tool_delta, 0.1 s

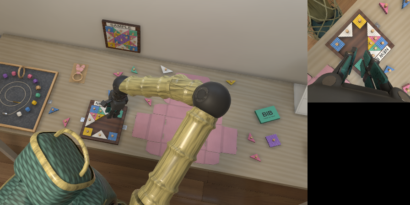R -160 1353 663, -28 95 -9, -29 1 96, 22. Base. Camera 2251, 3 88 47, 100 -3 0

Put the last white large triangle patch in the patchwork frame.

R448536485498494504500 B500500500
